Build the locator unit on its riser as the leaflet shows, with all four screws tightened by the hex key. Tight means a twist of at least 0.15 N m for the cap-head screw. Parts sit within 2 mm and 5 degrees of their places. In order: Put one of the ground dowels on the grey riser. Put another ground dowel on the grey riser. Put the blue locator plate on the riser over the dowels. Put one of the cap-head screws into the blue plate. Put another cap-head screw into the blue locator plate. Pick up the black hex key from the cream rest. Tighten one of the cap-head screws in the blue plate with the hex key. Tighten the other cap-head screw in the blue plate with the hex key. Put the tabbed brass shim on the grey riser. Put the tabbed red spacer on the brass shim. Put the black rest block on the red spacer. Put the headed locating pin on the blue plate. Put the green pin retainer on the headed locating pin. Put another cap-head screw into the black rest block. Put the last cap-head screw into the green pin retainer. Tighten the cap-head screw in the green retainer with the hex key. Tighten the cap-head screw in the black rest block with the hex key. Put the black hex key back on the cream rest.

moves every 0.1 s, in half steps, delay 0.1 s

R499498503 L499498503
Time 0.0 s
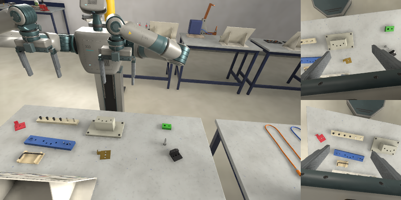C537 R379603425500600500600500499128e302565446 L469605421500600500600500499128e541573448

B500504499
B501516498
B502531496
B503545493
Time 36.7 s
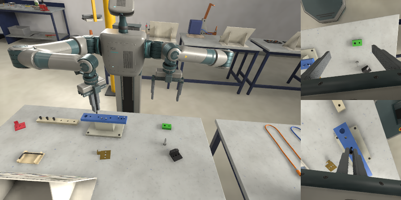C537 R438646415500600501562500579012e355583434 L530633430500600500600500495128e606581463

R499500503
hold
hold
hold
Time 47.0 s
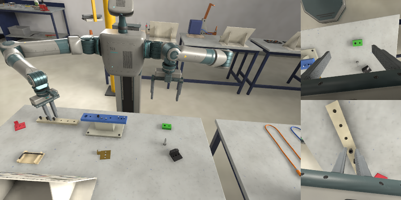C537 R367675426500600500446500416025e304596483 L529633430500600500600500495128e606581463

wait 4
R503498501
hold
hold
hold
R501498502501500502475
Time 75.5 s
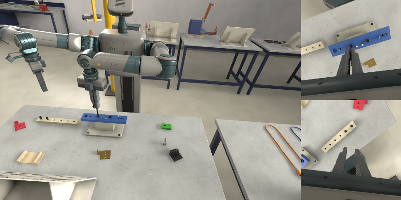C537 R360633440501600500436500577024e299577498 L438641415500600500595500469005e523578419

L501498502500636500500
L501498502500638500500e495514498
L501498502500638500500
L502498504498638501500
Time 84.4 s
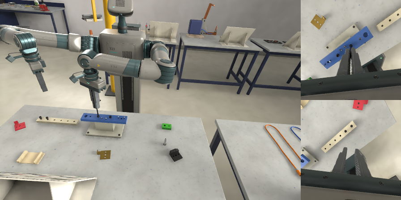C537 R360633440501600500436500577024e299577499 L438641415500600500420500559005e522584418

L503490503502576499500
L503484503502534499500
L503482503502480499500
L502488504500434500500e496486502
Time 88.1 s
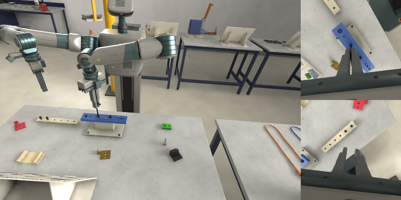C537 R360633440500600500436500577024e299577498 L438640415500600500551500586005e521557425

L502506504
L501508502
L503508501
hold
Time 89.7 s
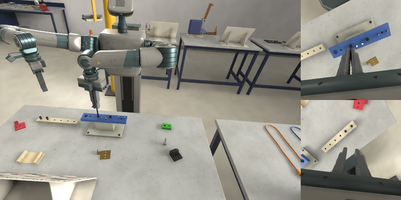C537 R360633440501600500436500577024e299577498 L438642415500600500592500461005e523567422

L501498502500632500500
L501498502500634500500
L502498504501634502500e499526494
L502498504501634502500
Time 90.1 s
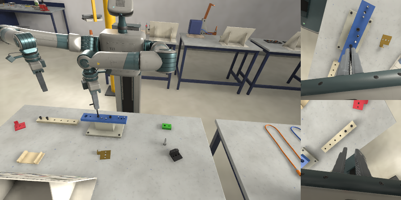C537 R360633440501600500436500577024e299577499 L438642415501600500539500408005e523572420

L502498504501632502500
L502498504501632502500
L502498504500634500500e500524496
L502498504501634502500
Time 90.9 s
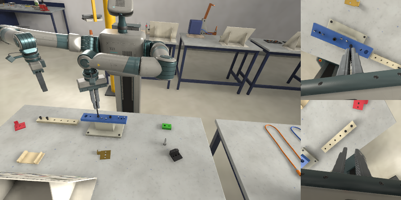C537 R360633440501600500436500577024e299577499 L438642415500600500409500459005e523579419

L502498504500634500500e497518497
L502498504503632501500
L503498503503632501500
L503498503503632501500
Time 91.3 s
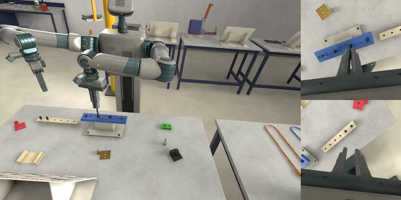C537 R360633440501600500436500577024e299576499 L438642415500600499406501534005e523582418

L503498503500626500500e497512499
L503498503500612500500
L502490504500576500500
L503484503500534500500
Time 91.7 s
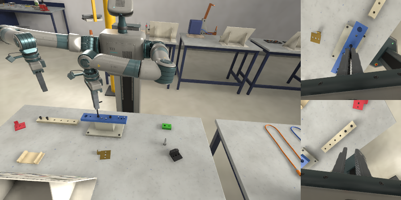C537 R360633440501600500436500577024e299577499 L438642415500600499450500587005e523584418

L502482504500478500500
L502488504500434500500
L501494502500396500500
L501498502500376500500e501484502
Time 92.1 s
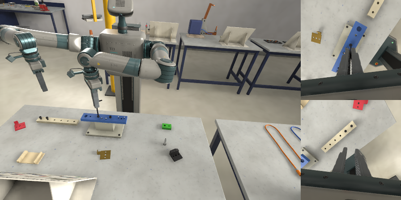C537 R360633440500600500436500577024e299577499 L438640415500600500440500580005e523583418

L503498501500366500500
L503498501500362500500
L503498503500360500500e499482503
L502498504500360500500
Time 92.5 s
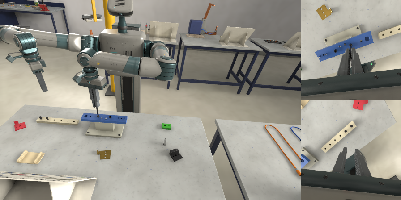C537 R360633440500600500436500577024e299577498 L438640415500600500401500516005e523580419

L502498504498360501500
L501496502498360501500e502480504
L503498501500360500500
L503498501501360502500
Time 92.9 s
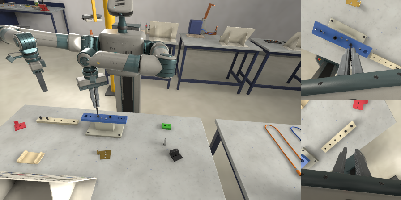C537 R360633440501600500436500577024e299577499 L438640415500600500421500439005e523577419

L503498501501360502500e498476505
L501498502500360500500
L503496503500360500500
L501496502500360500500
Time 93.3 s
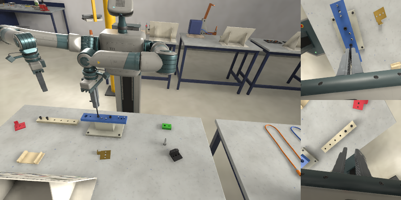C537 R360633440500600500436500577024e299577499 L438640415500600500489500401005e523573420

L503498503500360500500e496474506
L503498501500360500500
L503498501500360500500
L501498502501360502500e497472508
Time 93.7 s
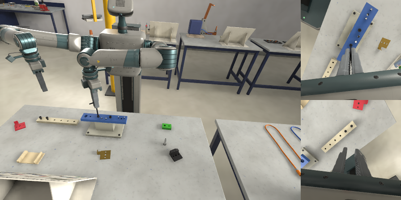C537 R360633440500600500436500577024e299577499 L438640415500600500565500424005e523568421

L503498501498360501500
L503498503498360501500
L503498503500360500500e496468511
L503498503501360502500
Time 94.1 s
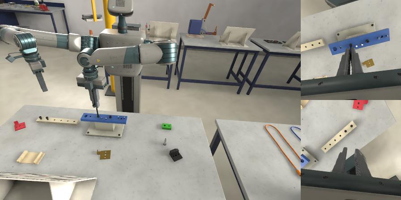C537 R360633440500600500436500577024e299577498 L438640415500600500600500494005e522563423

L503496501501360502500
L503496503500364500500e490466513
L503498503500386500500
L502498504498416501500
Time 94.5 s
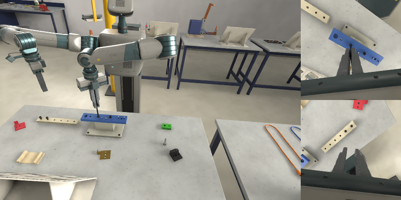C537 R360633440500600500436500577024e299577498 L438640415500600500574500568005e522557425

L501500502498452501500
L503502501
hold
hold
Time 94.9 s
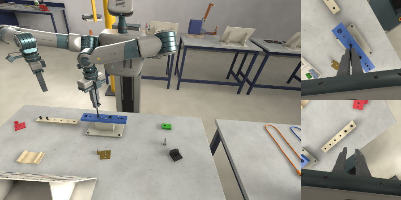C537 R360633440501600500436500577024e299577498 L438640415500600500551500586005e521554426

hold
L502498504
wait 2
L501500502
L501504502
L502508504
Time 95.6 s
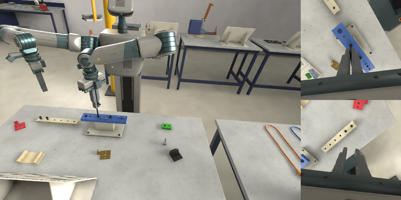C537 R360633440501600500436500577024e299577498 L438640415500600500551500586005e521554426

L503510503
hold
hold
hold
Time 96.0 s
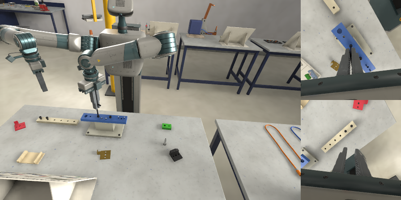C537 R360633440501600500436500577024e299577498 L438642415500600500551500586005e521555426

L503498501500542500500
L503498501500586500500e502526490
L503498501500620500500
L503498501502630499500
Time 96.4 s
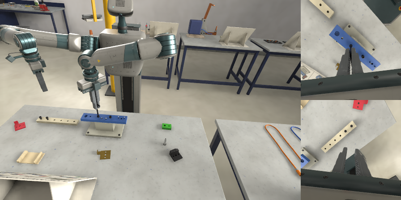C537 R360633440501600500436500577024e299577498 L438642415500600500573500568005e521557425

L503498501500632500500e503538486
L501498502500632500500
L501498502500632500500
L501498502500634500500e502532490
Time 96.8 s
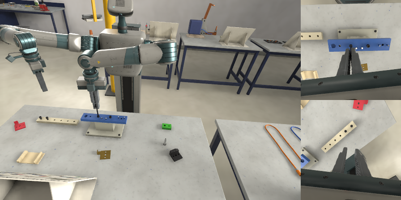C537 R360633440501600500436500577024e299577498 L438642415500600500600500499005e522563423

L501498502500634500500
L501498502500634500500
L501498502500634500500e503530492
L501498502501634502500
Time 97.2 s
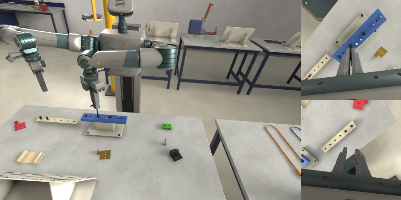C537 R360633440501600500436500577024e299577499 L438642415501600500571499429005e522568421

L502498504501634502500
L502498504501632502500e499528494
L502498504501632502500
L502498504500634500500
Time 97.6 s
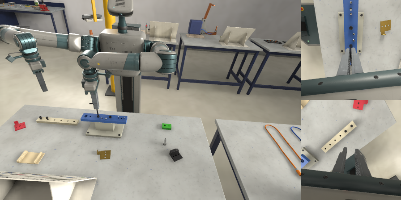C537 R360633440500600500436500577024e299577499 L438642415501600500501500400005e523573420

L502498504500634500500e500522496
L502498504501634502500
L502500504501634502500
L502500504501634502500
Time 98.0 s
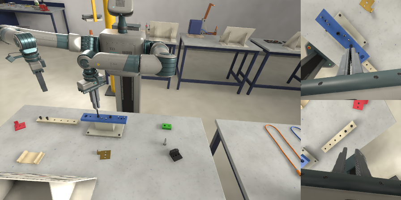C537 R360633440501600500436500577024e299577499 L438642415501600500431500427005e523576419

L502500504500634500500e498520496
L502498504500632500500
L502498504500634500500
L502498504502634499500
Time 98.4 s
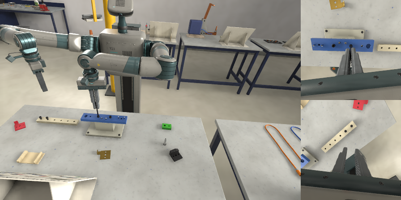C537 R360633440501600500436500577024e299577499 L438642415500600499400500496005e523579419

L502500504502634499500e497520497
L503500503502632499500
L503500503503624501500
L503498503503610501500
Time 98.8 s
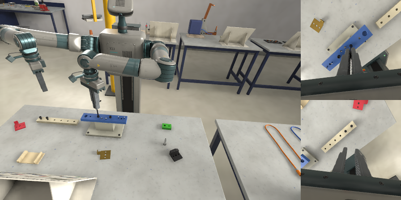C537 R360633440501600500436500577024e299576499 L438642415500600499426501567005e522582418

L503490503502576499500
L502484504500534500500
L502482504500480500500e496486502
L502488504500434500500e499482503
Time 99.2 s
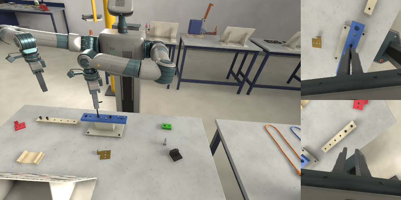C537 R360633440501600500436500577024e299577499 L438641415500600500458500591005e523584418

L501494502500396500500e499482503
L503496501500376500500
L503496501500366500500
L503498503500362500500e499482503
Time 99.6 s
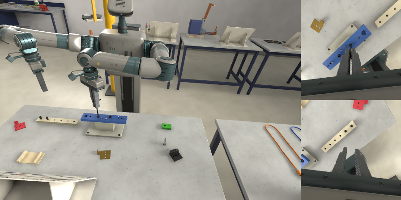C537 R360633440501600500436500577024e299577499 L438640415500600500415500553005e523581419

L502498504500360500500
L501498502498360501500
L501498502498360501500e497480503
L503498501500360500500
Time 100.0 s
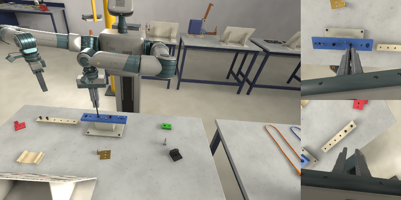C537 R360633440500600500436500577024e299577499 L438640415500600500403500475005e523578419

L503498501500360500500
L503498501501360502500e500478504
L502498504500360500500
L502498504500360500500
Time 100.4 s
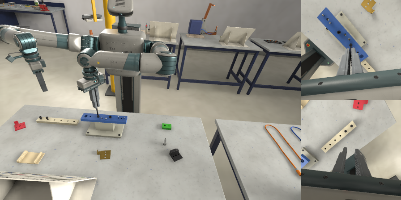C537 R360633440501600500436500577024e299577499 L438640415500600500451500413005e523574420

L502498504500360500500e496474506
L503498501500360500500
L503496501500360500500
L503496501500360500500e497472508
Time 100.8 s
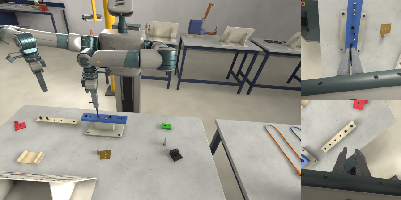C537 R360633440501600500436500577024e299577499 L438640415500600500529500404005e523570421

L503498503498360501500
L503498501498360501500
L503498501498360501500e495470509
L503498501501360502500
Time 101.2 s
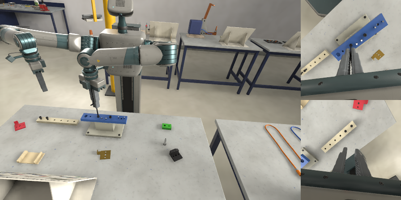C537 R360633440501600500436500577024e299577499 L438640415500600500590499455005e522565422

L503498503501360502500e492464512
L503498503501360502500
L502496504500360500500
L501496502500364500500e489464514
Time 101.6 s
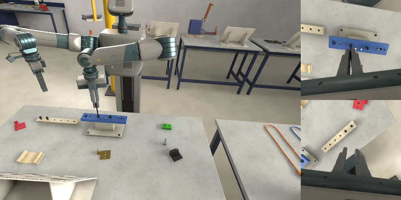C537 R360633440500600500436500577024e299577498 L438640415500600500594500534005e522559424

L503498501500386500500
L503498501498416501500
L503502503498452501500
L503502503
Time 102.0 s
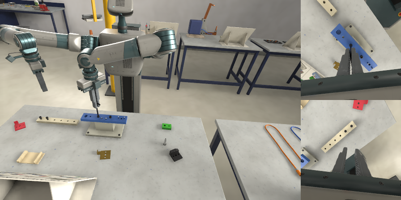C537 R360633440501600500436500577024e299576498 L438640415500600500556500583005e520553426

hold
hold
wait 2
L501500502
L501502502
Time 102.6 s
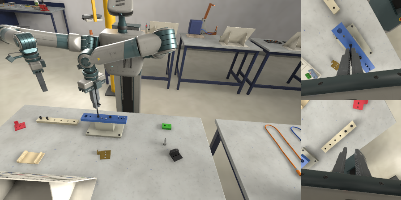C537 R360633440501600500436500577024e299576498 L438640415500600500551500586005e520552427

L501506502
L501510502
hold
hold
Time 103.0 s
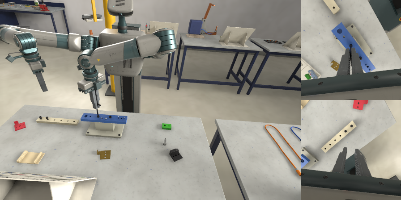C537 R360633440501600500436500577024e299576498 L438642415500600500551500586005e520553426

hold
L503498503501542502500
L503498503500584500500e506528489
L503498501500620500500
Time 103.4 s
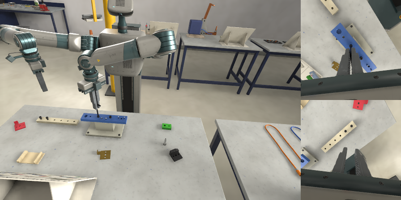C537 R360633440501600500436500577024e299576498 L438642415500600500560500580005e520554426

L503500501500630500500e507538486
L503500501502632499500
L503500501500632500500
L501500502500632500500e503538488
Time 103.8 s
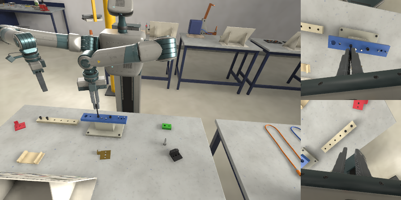C537 R360633440501600500436500577024e299577499 L438642415500600500598500518005e522559424

L501500502500632500500
L501500502500632500500
L501500502500634500500e502532490
L501498502501634502500
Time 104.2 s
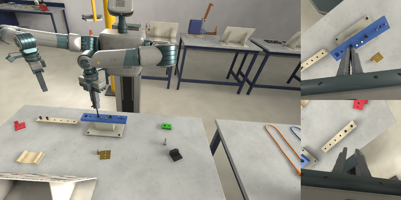C537 R360633440501600500436500577024e299577498 L438642415501600500583499445005e522565422

L501498502501634502500
L501498502501632502500e501528493
L502498504500628500500
L502498504500606500500
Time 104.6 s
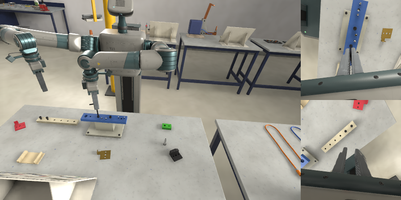C537 R360633440500600500436500577024e299577499 L438642415500600500522500402005e523570421

L502498504498578501500
L501498502498546501500
hold
hold
